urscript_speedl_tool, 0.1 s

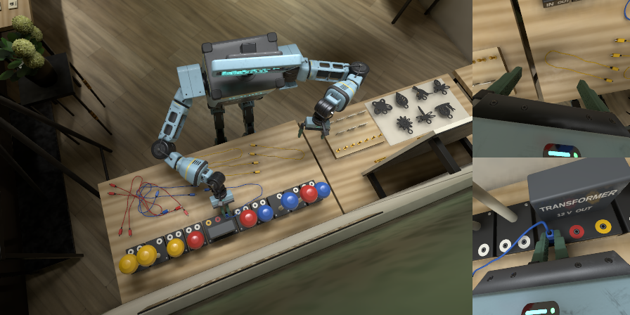R 12 1355 195, 24 73 -64, -93 0 -36, 13. L 443 1204 576, -1 98 -20, -100 0 5, 110. Base. Camera 2208, 4 94 35, 100 -5 0

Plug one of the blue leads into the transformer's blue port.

speedl(in_tool([0.001, 0.000, 0.000, -0.02, -0.08, -0.04]), a=5) # right
rq_move(255) # right
speedl(in_tool([0.000, 0.000, 0.000, 0.00, 0.00, 0.00]), a=5) # left
rq_move(0) # left
set_base([0.000, 0.000, 0.00])
